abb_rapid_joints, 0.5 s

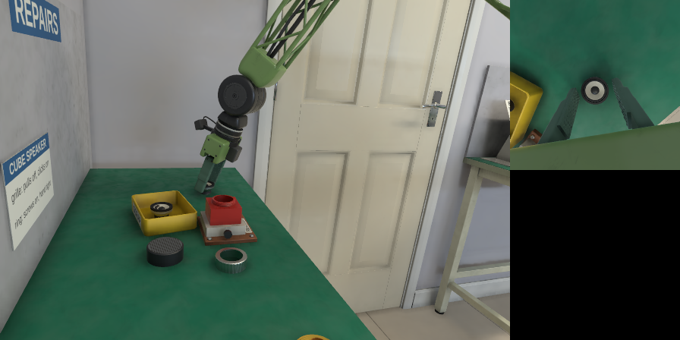R joints 5 51 95 1 14 -1, 996 -87 21, 34 -3 -94, -9 -100 0, 57. Torso joints 621. Camera 712 664 302, 20 -94 -28, -97 -23 8
MoveAbsJ [5.4,50.6,95.5,0.8,14.0,-0.7], vmax, fine, tool0;
g_MoveTo 57.1;
Set_torso [620.7];

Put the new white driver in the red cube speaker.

g_MoveTo 37.1;
